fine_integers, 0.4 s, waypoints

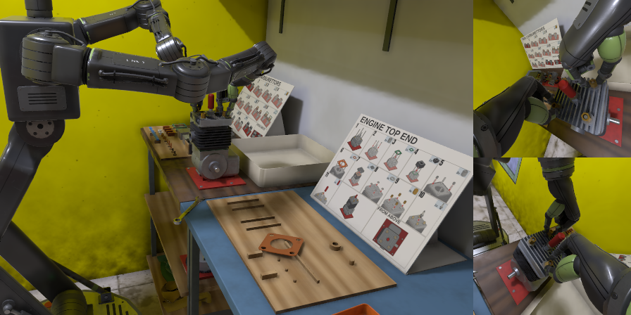R 532 -31 241, -7 5 -100, -47 88 7, 2, tips 15 35 124, 16 59 126, 7 45 63, -10 42 56, -22 41 51. L 459 40 241, 9 1 -100, -71 -70 -7, 2, tips 16 -35 125, 16 -58 126, 7 -45 63, -10 -43 56, -22 -41 51. Base. Camera 113 -1225 559, 34 87 -35, 94 -35 4
53194,-3088,24060,7539,-29857,-955,206,1531,3484,12405,1569,5881,12604,694,4500,6297,-1048,4245,5590,-2181,4142,5114,45926,3965,24108,-28494,11986,-1197,213,1607,-3454,12459,1576,-5823,12591,689,-4511,6294,-1027,-4279,5575,-2186,-4136,5117,0,0,0

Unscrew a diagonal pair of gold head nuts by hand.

53151,-3241,24001,-1609,-30934,-1154,733,1529,3241,12400,1518,6247,12600,690,4506,6296,-1070,4273,5549,-2118,4088,5183,45963,4025,24058,-23818,20079,-1301,1115,1541,-2840,12470,1471,-6469,12602,688,-4466,6703,-1018,-4123,5905,-2137,-3986,5469,7,6,0
